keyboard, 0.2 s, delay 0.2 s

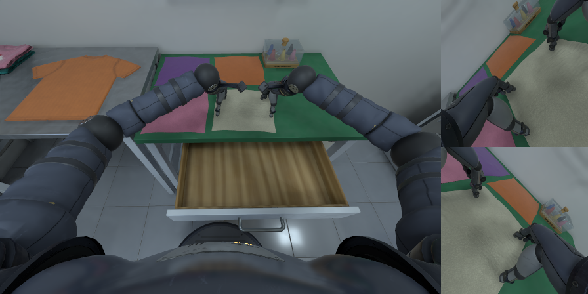R 194 480 513, 0 100 2, -18 -2 98, 88, tips 15 -5 124, 21 97 127, 4 99 125, -12 99 121, -28 99 105. L 2 480 520, 0 100 2, -25 2 -97, 87, tips 15 6 125, 21 -95 127, 4 -99 126, -12 -100 121, -28 -98 106. Base. Head 0 57. Camera 1265, 0 84 54, 100 0 0

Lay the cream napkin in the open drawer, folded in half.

R> f2 s1 x1 L> f3
